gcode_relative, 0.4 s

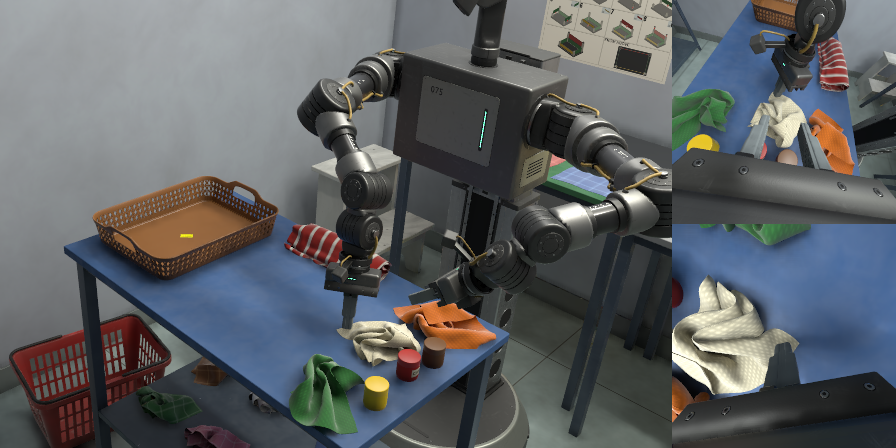R 568 84 22, 18 11 -98, 54 -84 1, 0. L 551 250 169, 0 -77 -64, -100 1 0, 40. Base. Camera 1591 918 947, -67 -58 -47, -68 73 7

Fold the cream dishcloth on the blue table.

T1 G91 G1 X0.1 Y0.3 Z1.1 A-0.3 B0.6 C-1.3 S2.7
